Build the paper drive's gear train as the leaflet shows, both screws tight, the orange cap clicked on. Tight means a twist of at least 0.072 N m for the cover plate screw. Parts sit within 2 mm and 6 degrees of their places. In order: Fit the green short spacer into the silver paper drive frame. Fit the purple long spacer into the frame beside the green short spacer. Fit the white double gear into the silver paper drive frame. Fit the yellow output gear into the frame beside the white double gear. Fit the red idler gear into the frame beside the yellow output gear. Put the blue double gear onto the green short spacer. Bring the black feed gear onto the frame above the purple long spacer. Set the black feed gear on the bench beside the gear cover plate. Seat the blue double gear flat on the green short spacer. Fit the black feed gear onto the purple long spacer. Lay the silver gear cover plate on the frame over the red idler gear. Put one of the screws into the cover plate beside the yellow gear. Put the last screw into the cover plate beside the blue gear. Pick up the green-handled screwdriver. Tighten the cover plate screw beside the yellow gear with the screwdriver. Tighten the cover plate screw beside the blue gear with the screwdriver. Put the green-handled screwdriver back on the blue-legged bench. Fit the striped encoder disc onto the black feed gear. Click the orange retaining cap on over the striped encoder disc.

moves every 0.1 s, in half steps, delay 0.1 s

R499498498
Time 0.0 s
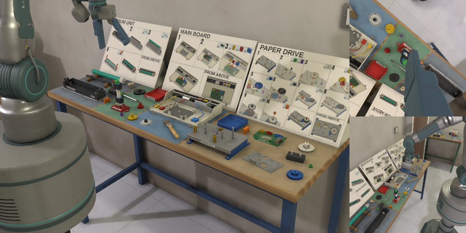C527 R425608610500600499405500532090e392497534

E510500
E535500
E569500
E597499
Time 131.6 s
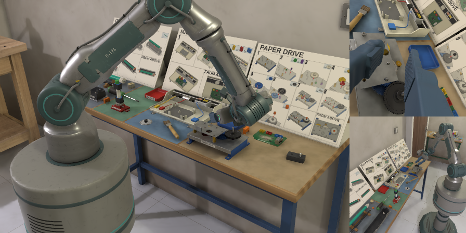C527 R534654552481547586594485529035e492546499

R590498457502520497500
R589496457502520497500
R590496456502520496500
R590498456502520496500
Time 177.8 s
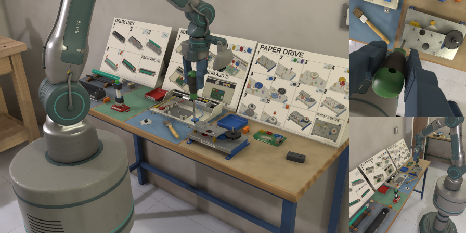C527 R511632560496600506572507431031e444514520

hold
hold
R496502496
R496496496
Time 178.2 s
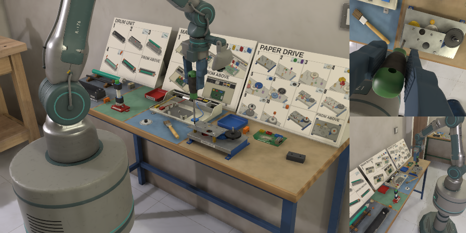C527 R511632560496600506571507430031e444514520

R497494497
R496490499499496499500
R497492503499476499500
R496494507500454500500
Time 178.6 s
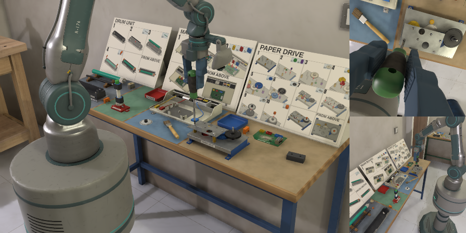C527 R511631560497600505573506432031e443514519

R495498512500426500500
R493496515500406500500
R489496514500396500500
R486498512500394500500
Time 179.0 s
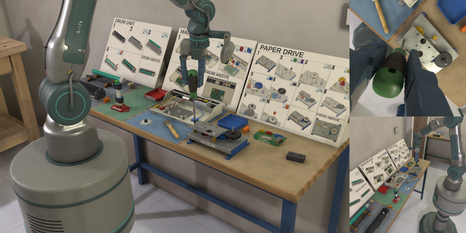C527 R510631563494600502599506485031e444515521

R484498509500394498500
R483496507500394498500
R480496503500394500500
R479498499500394500500
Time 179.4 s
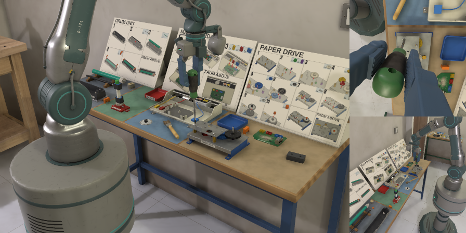C527 R507631565495600498579505561031e444515523

R479498496500394500500
R479496495500396500500
R483496490500394500500
R485498487498394500500
